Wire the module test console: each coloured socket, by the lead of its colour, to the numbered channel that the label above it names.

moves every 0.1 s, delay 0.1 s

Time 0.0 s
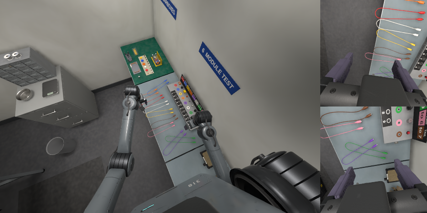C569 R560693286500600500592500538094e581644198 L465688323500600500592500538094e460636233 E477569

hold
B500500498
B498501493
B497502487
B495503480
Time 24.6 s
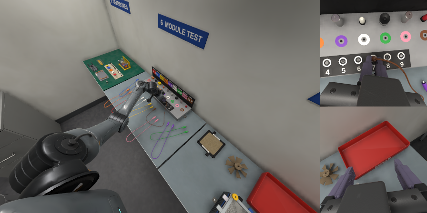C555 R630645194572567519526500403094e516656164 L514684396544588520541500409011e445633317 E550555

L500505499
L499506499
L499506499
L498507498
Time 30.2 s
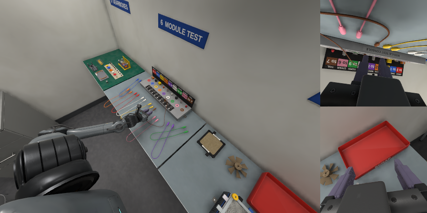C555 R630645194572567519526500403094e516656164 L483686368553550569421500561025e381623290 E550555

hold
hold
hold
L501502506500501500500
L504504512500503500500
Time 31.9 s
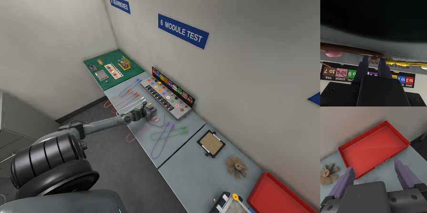C555 R630646194572567519526500403094e516656164 L492697382561550562429500570025e393629300 E550555

L500500500500500500475
L500500500
hold
hold
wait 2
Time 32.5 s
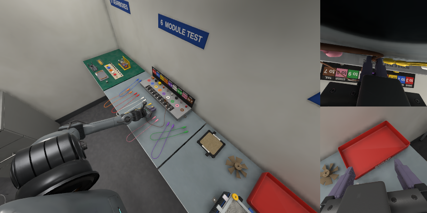C555 R630646194572567519526500403094e516656164 L492697382561550562429500570011e393629300 E550555

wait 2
L500492500
L500482500
L500468500
L501456500498499499500e484479508
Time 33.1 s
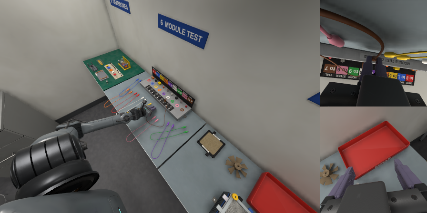C555 R630646194572567519526500403094e516656164 L492689382561550562429500570011e390625301 E550555

L509454498489494493500e490485506
L518460496479488487500e501497504
L525472494473484484500e514511503
L529483493471481483500
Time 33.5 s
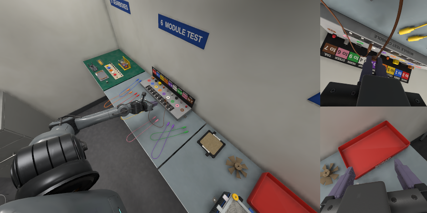C555 R630646194572567519526500403094e516656164 L498672380560556557421529554011e390623303 E550555

L531491493471479483500
L530495494471478483500
L528497494471478484500
L527496494471477485500
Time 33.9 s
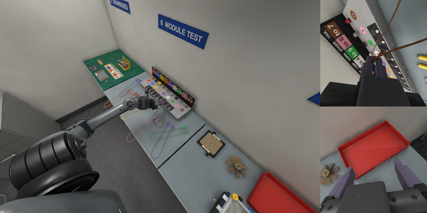C555 R630646194572567519526500403094e516656164 L513669377557566548425566500011e405634304 E550555

L527497494471476486500e548523498
L527497495472475487500e552521497
L526497495472474488500
L526496496472473488500
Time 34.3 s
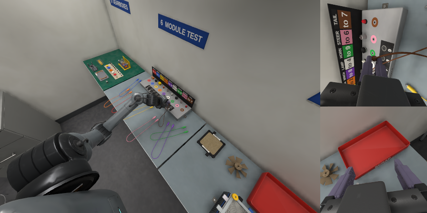C555 R630645194572567519526500403094e516656164 L523667375555573541445568452011e427643303 E550555

L526497496473472489500
L526498496473472491500
L527499496474471491500e558499494
L529501496474471492500
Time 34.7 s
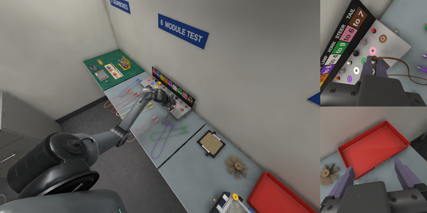C555 R630645194572567519526500403094e516656163 L536666373550581530490541409011e452644301 E550555

L529508496475470493500
L527515498476470494500
L520524501478472495500
L514530503482476497500
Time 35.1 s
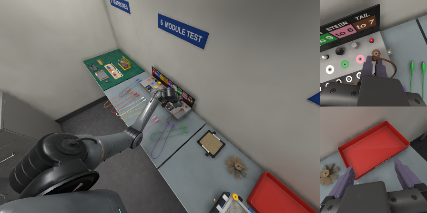C555 R630645194572567519526500403094e516656164 L547674372546586521533506406011e467642298 E550555

L509527503490485498500
L504519502497495499500
L500512502
L500507501
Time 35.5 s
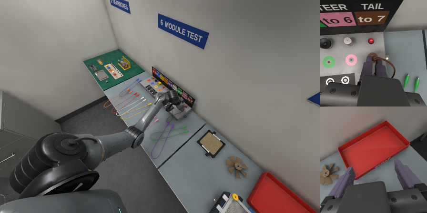C555 R630645194572567519526500403094e516656164 L549682373545587520541500409011e467641299 E550555

hold
L500501500
hold
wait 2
L500502500
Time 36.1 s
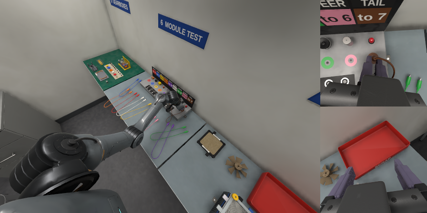C555 R630645194572567519526500403094e516656164 L549682373545587520540500409011e466641299 E550555

L500505500
L500506500
L500505500
L500505500
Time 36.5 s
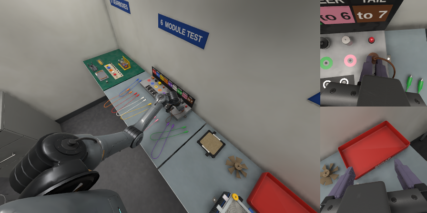C555 R630645194572567519526500403094e516656164 L549684373545587520540500408011e466641299 E550555

L499506500
L499507499
L498508498
L498510498
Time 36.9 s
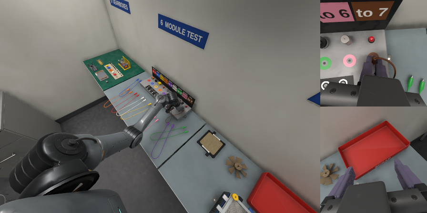C555 R630645194572567519526500403094e516656164 L549686373546586520540500408011e465642299 E550555

L497511497
L497513497
L497515496
L496517496
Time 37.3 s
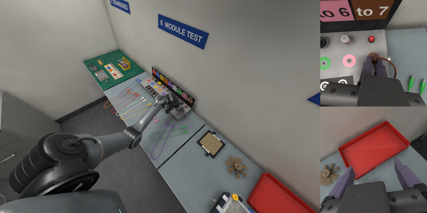C555 R630646194572567519526500403094e516656164 L549687373547586521540500409011e463643298 E550555

L496515495
L499501498500500500500
L499501498499500502500
hold
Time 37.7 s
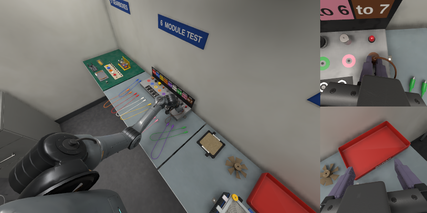C555 R630645194572567519526500403094e516656164 L549687373547585521541500409011e463643299 E550555

hold
hold
hold
L499501498499500501500
L499500499499500502500
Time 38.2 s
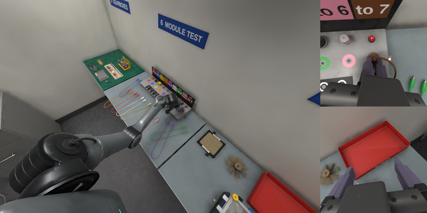C555 R630645194572567519526500403094e516656164 L549687373546586521541500409011e464642299 E550555

L500499500
hold
L500499501
hold
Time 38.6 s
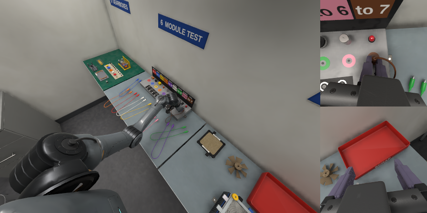C555 R630645194572567519526500403094e516656164 L549687373545587520540500409011e465642300 E550555

hold
L500499500500500500514
hold
hold
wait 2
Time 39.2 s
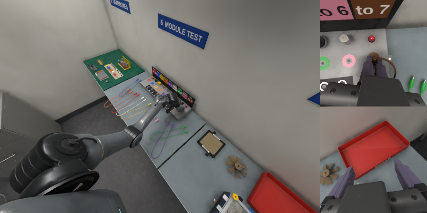C555 R630645194572567519526500403094e516656164 L549687373545587520540500409022e465642300 E550555

hold
L500501500
hold
hold
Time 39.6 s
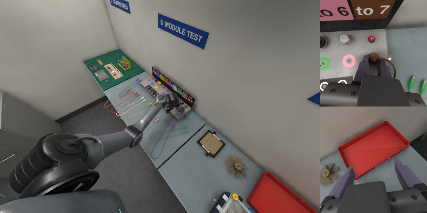C555 R630645194572567519526500403094e516656164 L549687373545587520540500409025e465642300 E550555

hold
L499497499
L497493498
L493487497
L489480495501502500500
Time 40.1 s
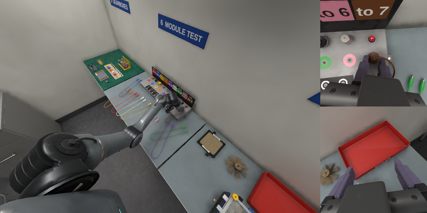C555 R630645194572567519526500403094e516656164 L548683372545587520540500409025e465642298 E550555

L482472491507510501500
L476468488514518503500
L471474486520525504500
L470483485523530506500
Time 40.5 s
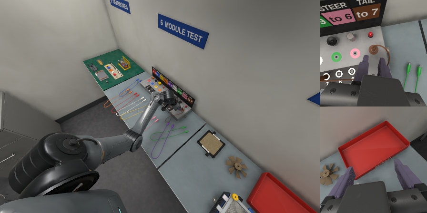C555 R630645194572567519526500403094e516656164 L538671368548584525517519403025e462646293 E550555

L470491485525531507500
L471496485526531507500
L472500485526531508500
L473502486527530509500e436502491
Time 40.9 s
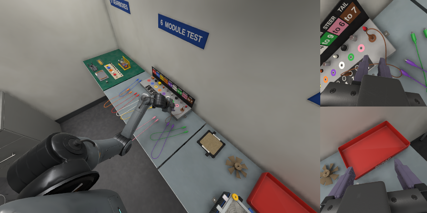C555 R630645194572567519526500403094e516656164 L526668362552579533476550417025e440650291 E550555

L474502487528529510500
L475503486528528511500
L474504487528527512500
L474504488529526512500e440480487
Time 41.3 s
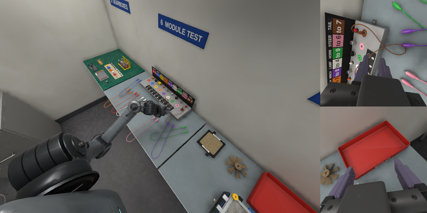C555 R630645194572567519526500403094e516656164 L513670355556571542435570469025e411646287 E550555

L474504488530526513500e445477485
L473504488530525514500e450474486
L472504489530523515500e455473485
L471505489530522516500e461474483
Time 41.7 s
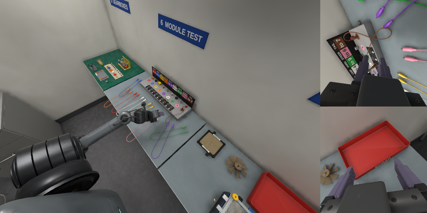C555 R630646194572567519526500403094e516656164 L502672350560562550421555526025e389635281 E550555

L471509487531522516500e466475481
L471514487530521516500e473479480
L474523489528518516500e483486481
R500500500 L481529491525514514500
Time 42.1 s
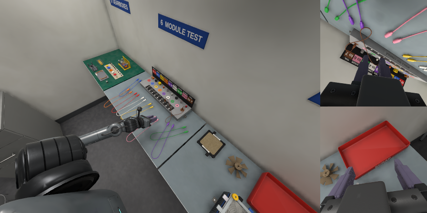C555 R630645194572567519526500403094e516655164 L490676345563554556426521564025e377625273 E550555

L489526494515508509500
L495520497506503504500
L499510500
hold
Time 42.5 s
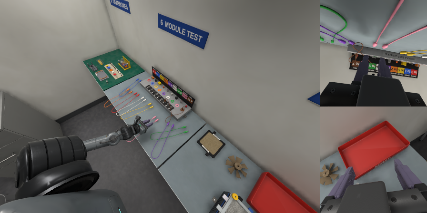C555 R630646194572567519526500403094e516656164 L486687343563550559432499573025e377626270 E550555

L500500500
hold
hold
L499500501499502500500
L498500501499503500500
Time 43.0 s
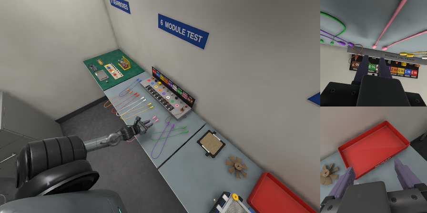C555 R630646194572567519526500403094e516656164 L486687343564550558433500574025e377626271 E550555

L498500502500504500500
L498501502500504499500
hold
hold
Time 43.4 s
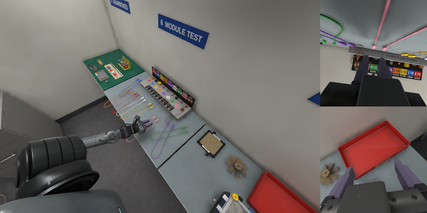C555 R630646194572567519526500403094e516656164 L485687344567550555436501577025e375624273 E550555

hold
L504502503
L509504508
L517509514500500501500
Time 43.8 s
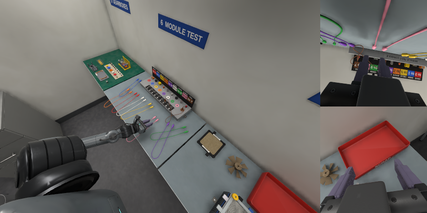C555 R630646194572567519526500403094e516656164 L488689346567550555436500577025e377625275 E550555

L522512518
L520512516
L515512512
L509511508
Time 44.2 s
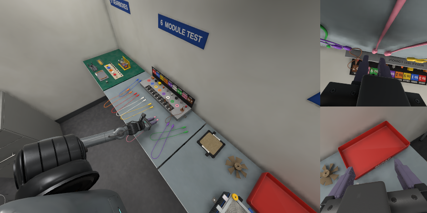C555 R630646194572567519526500403094e516656164 L496694352566550555436500577025e385632280 E550555

L506509505
L503507503
L502504501
hold
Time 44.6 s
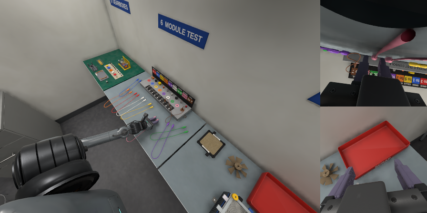C555 R630646194572567519526500403094e516656164 L497696353566550555436500577025e388634281 E550555

L500500500
hold
hold
L500500500500500500475
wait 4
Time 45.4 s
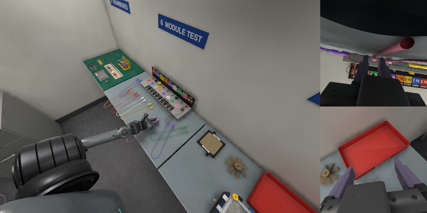C555 R630646194572567519526500403094e516656164 L497696353566550555436500577011e388634281 E550555

hold
hold
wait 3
L500492500
L500482500
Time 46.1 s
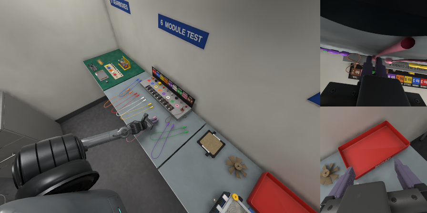C555 R630646194572567519526500403094e516656164 L497694353566550555436500577011e388634281 E550555

L500468501e490490502
L500456502498499499500e487487505
L501454507488493494500
L502461513477486488500
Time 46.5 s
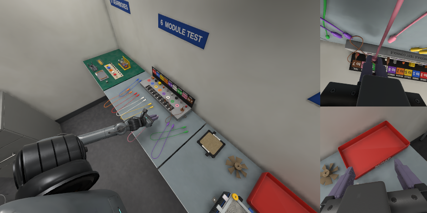C555 R630646194572567519526500403094e516655164 L497678355566552554433508574011e383629284 E550555

L503472520472482485500
L504482524470480485500
L504489526469478486500
L503493526469477486500e525511519
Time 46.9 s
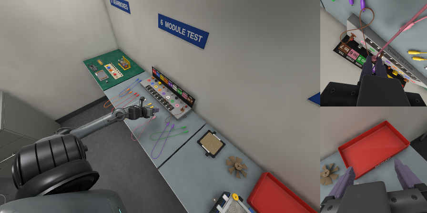C555 R630645194572567519526500403094e516656164 L499669364563561548422550538011e389630292 E550555

L503495525470476486500e528512518
L504497523470476487500e530510520
L504497523470475488500
L503497524471474489500
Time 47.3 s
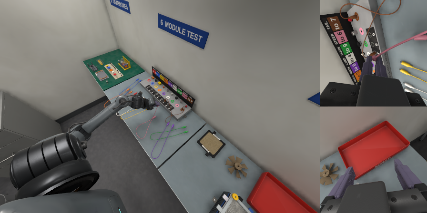C555 R630646194572567519526500403094e516656164 L501667376559570540433570475011e401635300 E550555

L503497524471473490500
L503497523472472491500
L503497524473471491500
L503498525473471492500
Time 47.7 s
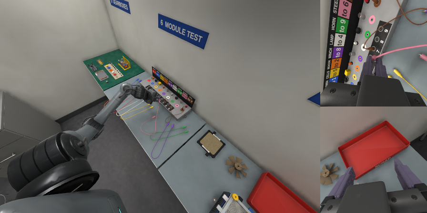C555 R630646194572567519526500403094e516656164 L502666386554577534460559430011e416634310 E550555

L504499525473470493500e527484529
L505502526474470494500e519477531
L504508527475469494500e522480526
L504515524476468495500e530487518
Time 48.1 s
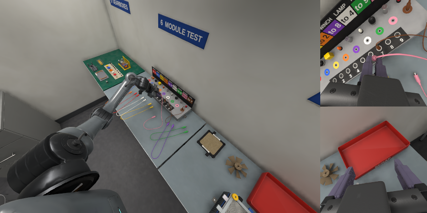C555 R630645194572567519526500403094e516656163 L504667397549584525504527404011e427626323 E550555

L507524517478470496500
L507529512482473498500
L505526507489484499500
L503519503
